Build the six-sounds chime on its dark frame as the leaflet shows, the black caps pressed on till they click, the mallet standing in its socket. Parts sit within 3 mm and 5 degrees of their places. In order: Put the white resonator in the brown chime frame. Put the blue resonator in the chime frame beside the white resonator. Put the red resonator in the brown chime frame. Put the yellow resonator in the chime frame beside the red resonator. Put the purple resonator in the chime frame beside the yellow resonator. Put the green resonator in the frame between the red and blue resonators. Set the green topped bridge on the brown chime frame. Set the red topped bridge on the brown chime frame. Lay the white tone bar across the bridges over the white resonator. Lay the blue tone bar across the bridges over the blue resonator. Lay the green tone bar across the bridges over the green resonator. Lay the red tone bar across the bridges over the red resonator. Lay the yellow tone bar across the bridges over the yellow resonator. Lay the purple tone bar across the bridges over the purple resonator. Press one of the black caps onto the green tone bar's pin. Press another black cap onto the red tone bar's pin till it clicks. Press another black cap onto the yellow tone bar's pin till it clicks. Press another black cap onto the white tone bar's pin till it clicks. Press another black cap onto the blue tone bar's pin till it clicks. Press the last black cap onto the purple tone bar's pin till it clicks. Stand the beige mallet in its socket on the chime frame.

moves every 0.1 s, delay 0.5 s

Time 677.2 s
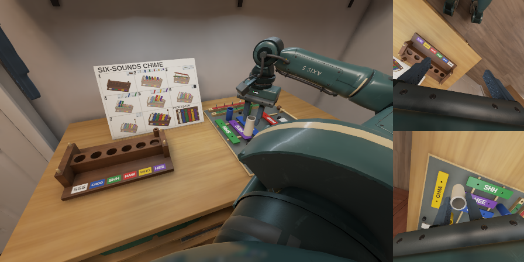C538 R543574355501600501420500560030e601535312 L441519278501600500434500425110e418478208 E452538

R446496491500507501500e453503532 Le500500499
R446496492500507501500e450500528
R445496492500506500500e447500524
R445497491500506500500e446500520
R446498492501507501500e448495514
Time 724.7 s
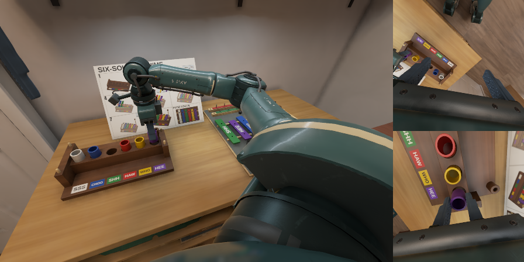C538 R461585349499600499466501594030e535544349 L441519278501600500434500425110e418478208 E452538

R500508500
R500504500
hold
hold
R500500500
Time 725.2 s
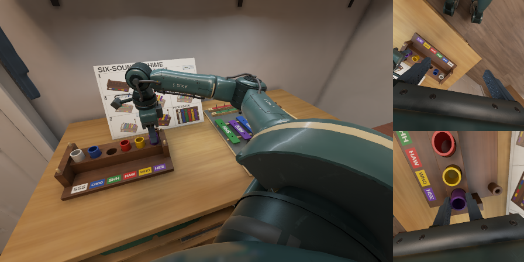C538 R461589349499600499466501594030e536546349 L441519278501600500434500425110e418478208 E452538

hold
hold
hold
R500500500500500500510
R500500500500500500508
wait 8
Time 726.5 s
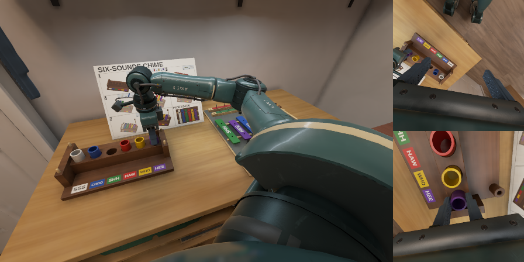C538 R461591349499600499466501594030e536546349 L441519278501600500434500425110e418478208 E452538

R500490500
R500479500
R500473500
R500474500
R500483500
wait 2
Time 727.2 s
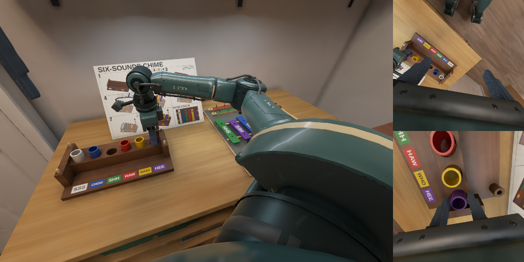C538 R461589349499600499466501594038e536546349 L441519278501600500434500425110e418478208 E452538

hold
hold
hold
B497496506
B492490516
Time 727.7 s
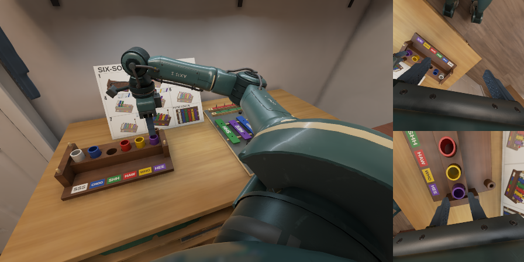C538 R461579349499600499466501594038e534542349 L441519278501600500434500425110e418478208 E452538

B486482527
B481475536
B478470544
B476466549
B474465552
B474465552
B476467549
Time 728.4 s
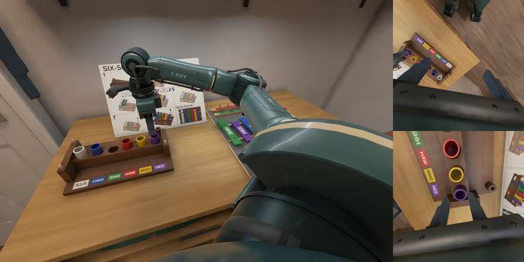C538 R461579349499600499466501594038e535542349 L441519278501600500434500425110e417478209 E452538

B479471543
B483477535
B487484525
B493491515
hold
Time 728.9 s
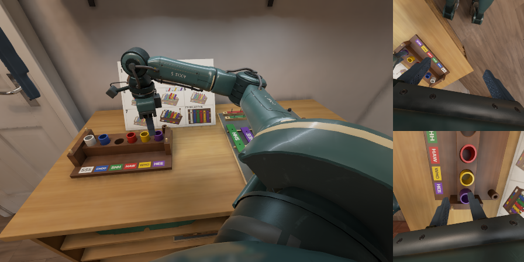C538 R461579349499600499466501594038e534542349 L441519278501600500434500425110e416478209 E452538

hold
hold
hold
hold
hold
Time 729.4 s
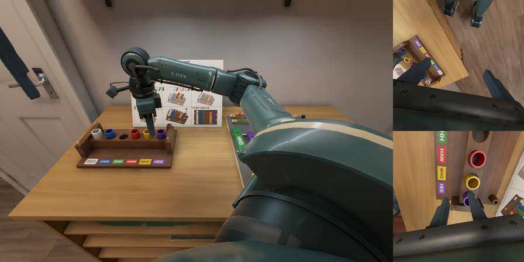C538 R461579349499600499466501594038e534542349 L441519278500600500434500425110e418478208 E452538

R510500503500501500511
R522500507500502500500
R535499511500503500500
R544499513500503500500
R549499515500503500500
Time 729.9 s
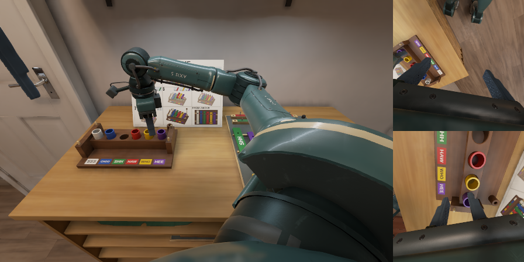C538 R461579349499600499466501594038e534542349 L441519278501600500434500425110e418478208 E452538

R551499515500504500500
R552499516500504499500
R553499516500504499500
R553500515500504499500
R553500515500504500500
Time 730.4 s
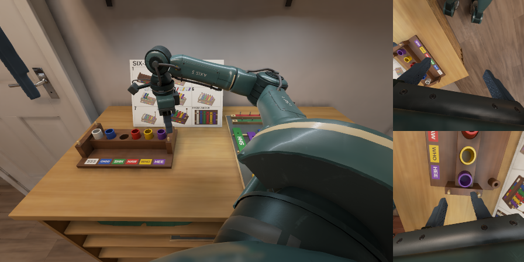C538 R477579354499600499470500595049e548542348 L441519278501600500434500425110e418478208 E452538

R552500516500504500500
R552500516500504500500
R552500516499504499500
R552500516500504499500
R552501516500504499500
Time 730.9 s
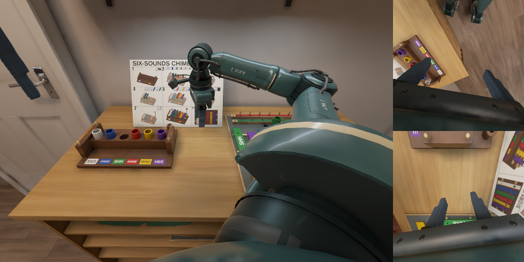C538 R505579363499600500477500597049e572540340 L441519278501600500434500425110e418478208 E452538

R553502516500504499500e519499480
R553502515500504500500e515499482
R552502515500504500500
R552503515500504499500
R552503516501504499500
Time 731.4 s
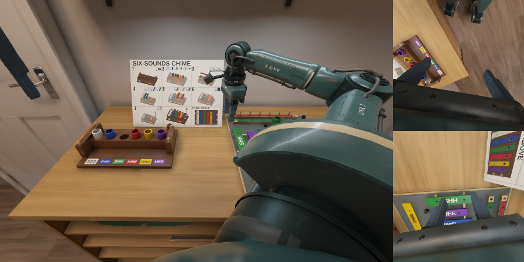C538 R529579371499600499483500599049e589536327 L441519278501600500434500425110e418478208 E452538

R552505516501504499500
R552506515500504500500
R549508514500504500500e502502497
R545511513500503499500e500505500
R532515510501502499500e499504503
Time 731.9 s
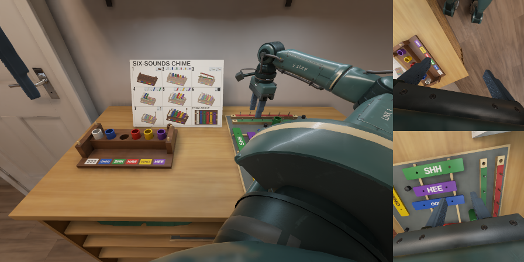C538 R560580381499600499491501600049e597535318 L441519278501600500434500425110e418478208 E452538

R518516506e499500502
R507510502
R503503501
R500500500500501500500
hold
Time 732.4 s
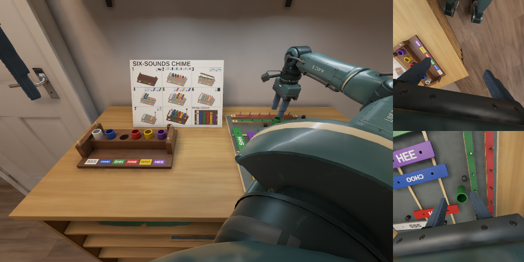C538 R585585389500600500498500600049e599535315 L441520278501600500434500425110e418478208 E452538

hold
hold
hold
R499505500500499500500
R497510499
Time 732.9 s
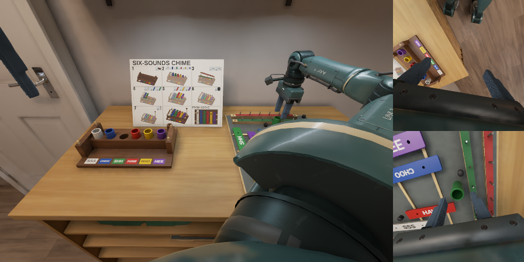C538 R588588390500600500499500600049e599534316 L441519278501600500434500425110e418478208 E452538

R498514499
R499515499
R500514499
R500511500
R500506500
hold
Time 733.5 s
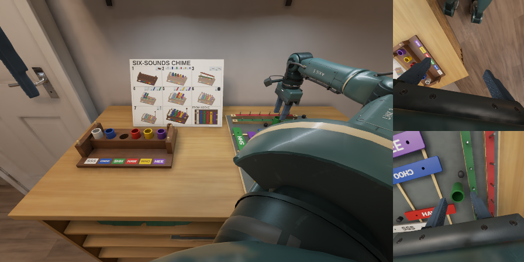C538 R588590390500600500498500600049e599534316 L441519278501600500434500425110e418478208 E452538

hold
R500499500500500500475
hold
R500500500
hold
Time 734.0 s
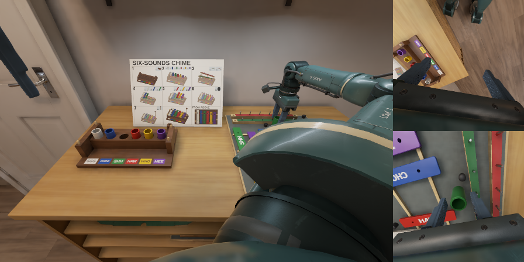C538 R587596390500600500498500600049e599534316 L441519278501600500434500425110e418478208 E452538

hold
hold
hold
hold
R499491500
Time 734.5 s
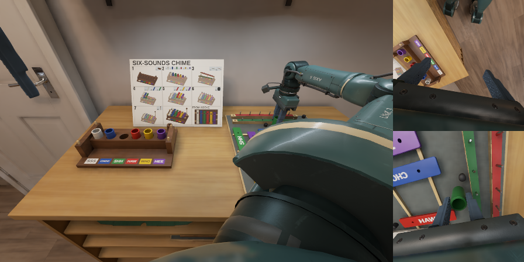C538 R587596390500600500498500600031e599534316 L441519278501600500434500425110e418478208 E452538

R496481499
R483474497
R468472494
R456474492e498503504
R450479491
R448483491
R447485490
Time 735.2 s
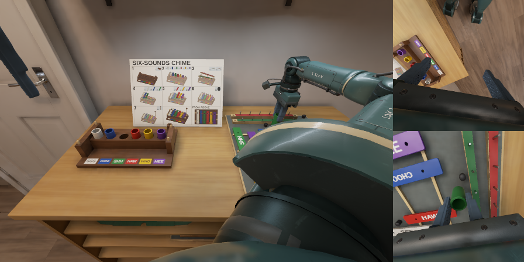C538 R586591389500600500498500600030e599534315 L441519278501600500434500425110e418478208 E452538

R447486490
R446488490
R446490490
R446491490
R446491489
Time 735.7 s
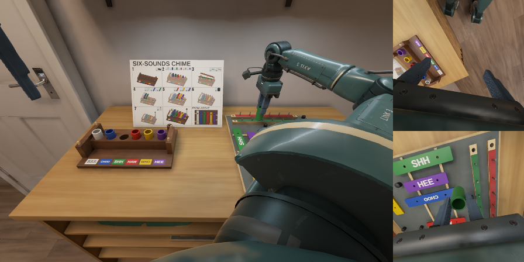C538 R562579384500600500498500600030e597535318 L441520278501600500434500425110e418478208 E452538

R445491489
R446492490
R446493490
R445494490
R445495489
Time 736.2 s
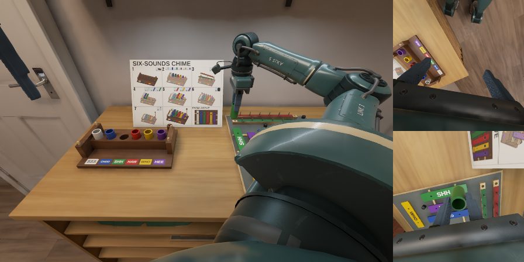C538 R533573378500600500498500600030e588537328 L441519278501600500434500425110e418478208 E452538

R445496489501500501500e459500519
R445496490e457497517
R445496490e456495514
R445498489e456489510 Le499500500
R446498489e455487507
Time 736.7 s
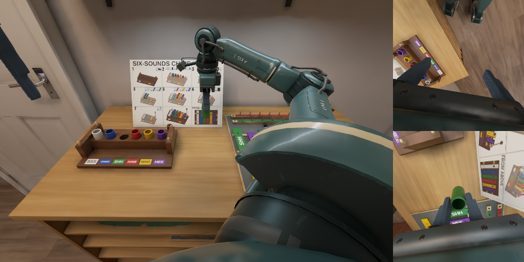C538 R504569372500600499498501600030e570540341 L441519278501600500434500425110e418478208 E452538

R446499489e454491504
R445501489e452490501
R445502490e453486497
R446503490
R447507490
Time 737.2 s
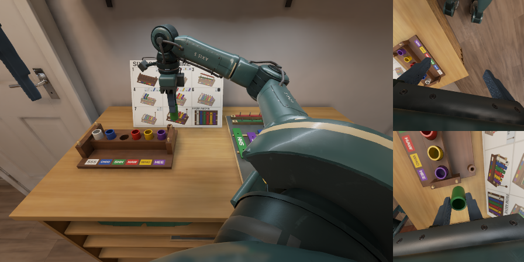C538 R475568366500600500498500600030e547538348 L441520278501600500434500425110e418478208 E452538

R449513490
R455518491
R471522495
R487523498
R498515500
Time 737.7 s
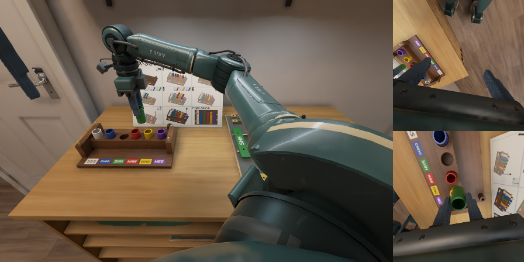C538 R446568360500600499498501600030e521531348 L441519278501600500434500425110e418478208 E452538

R500506500
hold
hold
R500503500
R499508500500501500500
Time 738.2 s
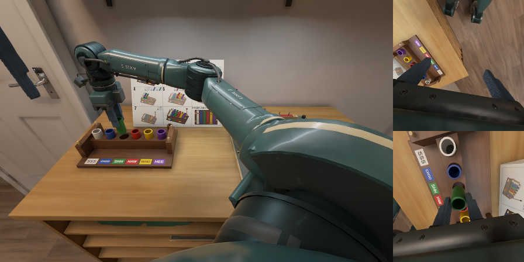C538 R430578356500600500498500600030e503534343 L441519278501600500434500425110e418478208 E452538

R499511501
R500513500
R500514500
R500514500
R500513500
R500512500
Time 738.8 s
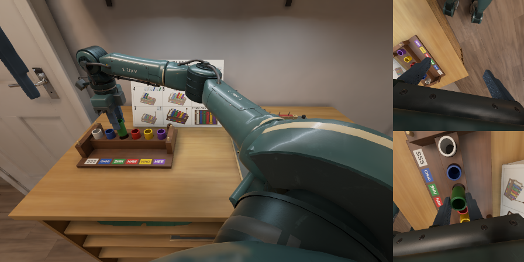C538 R430580356499600500499500600030e503536343 L441519278501600500434500425110e418478208 E452538

R500510500
R500508500
hold
R500502500
hold
